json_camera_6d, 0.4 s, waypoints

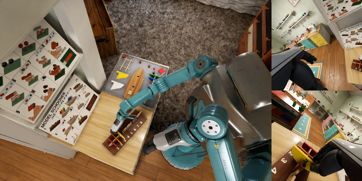R -131 281 1171, -7 54 84, -67 60 -44, 1, tips 14 39 124, 21 54 125, 4 55 125. L 90 184 584, 0 47 89, 94 -29 15, 96, tips 15 12 123, 21 -106 124, 4 -106 125. Base. Camera 1273, 0 -47 -88
{"right": {"position": [-0.131, 0.281, 1.171], "rotation": [0.744, 0.590, -0.315, -0.665, 0.605, -0.438], "gripper": 0.001, "thumb": [0.014, 0.039, 0.124], "index": [0.021, 0.054, 0.125], "middle": [0.004, 0.055, 0.125]}, "left": {"position": [0.090, 0.184, 0.584], "rotation": [-0.328, -0.836, 0.441, 0.945, -0.292, 0.149], "gripper": 0.096, "thumb": [0.015, 0.012, 0.123], "index": [0.021, -0.106, 0.124], "middle": [0.004, -0.106, 0.125]}, "base": [0.000, 0.000, 0.000]}

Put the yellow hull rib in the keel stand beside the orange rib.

{"right": {"position": [-0.131, 0.282, 1.174], "rotation": [0.750, 0.584, -0.312, -0.658, 0.610, -0.441], "gripper": 0.000, "thumb": [0.016, 0.053, 0.119], "index": [0.020, 0.045, 0.122], "middle": [0.004, 0.050, 0.123]}, "left": {"position": [0.090, 0.184, 0.584], "rotation": [-0.327, -0.836, 0.441, 0.945, -0.292, 0.148], "gripper": 0.096, "thumb": [0.015, 0.012, 0.123], "index": [0.021, -0.106, 0.124], "middle": [0.004, -0.106, 0.125]}, "base": [0.000, 0.000, 0.000]}
